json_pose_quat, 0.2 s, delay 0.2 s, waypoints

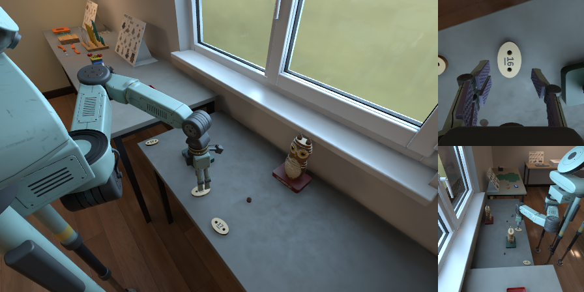R 530 -32 73, 0 0 -100, 43 90 0, 63. Base. Camera 186 -438 697, 55 51 -66, 68 -73 1
{"arm": {"position": [0.530, -0.032, 0.073], "rotation": [0.001, -0.218, -0.976, -0.001], "gripper": 0.063}, "base": [0.000, 0.000, 0.000]}

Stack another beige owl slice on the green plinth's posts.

{"arm": {"position": [0.529, -0.033, 0.068], "rotation": [-0.001, -0.214, -0.977, 0.003]}}
